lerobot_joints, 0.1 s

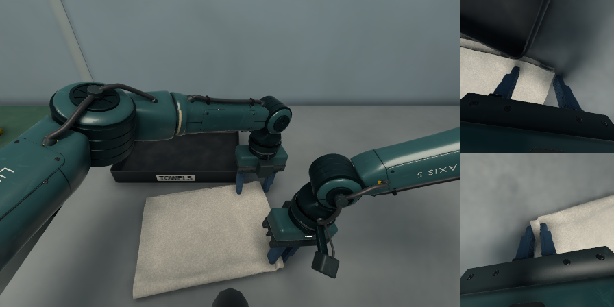R joints 106 39 -124 127 -88 49 70, 324 -93 816, -6 26 -96, -19 94 27, 13. L joints 93 -8 -110 56 103 -81 -106, 499 -57 817, -3 12 -99, 20 -97 -12, 62. Torso joints 316. Base. Head 0 40. Camera 113 0 1254, 77 0 -64, 0 -100 0
{"right_j1.pos": 106.3, "right_j2.pos": 39.4, "right_j3.pos": -124.2, "right_j4.pos": 127.3, "right_j5.pos": -88.1, "right_j6.pos": 48.8, "right_j7.pos": 70.2, "right_grip.pos": 11, "left_j1.pos": 92.8, "left_j2.pos": -8.2, "left_j3.pos": -110.5, "left_j4.pos": 56.5, "left_j5.pos": 102.6, "left_j6.pos": -81.2, "left_j7.pos": -106.0, "left_grip.pos": 56, "t1.pos": 316.2, "forward.pos": 0.0, "left.pos": 0.0, "turn_left.pos": 0.0, "pan.pos": 0.0, "tilt.pos": 40.1}

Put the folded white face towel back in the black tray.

{"right_j1.pos": 105.9, "right_j2.pos": 39.2, "right_j3.pos": -124.4, "right_j4.pos": 127.0, "right_j5.pos": -88.1, "right_j6.pos": 48.7, "right_j7.pos": 70.1, "right_grip.pos": 8, "left_j1.pos": 92.5, "left_j2.pos": -8.9, "left_j3.pos": -110.9, "left_j4.pos": 55.3, "left_j5.pos": 102.7, "left_j6.pos": -82.3, "left_j7.pos": -106.5, "left_grip.pos": 54, "t1.pos": 315.6, "forward.pos": 0.1, "left.pos": -0.1, "turn_left.pos": 0.0, "pan.pos": 0.0, "tilt.pos": 40.1}
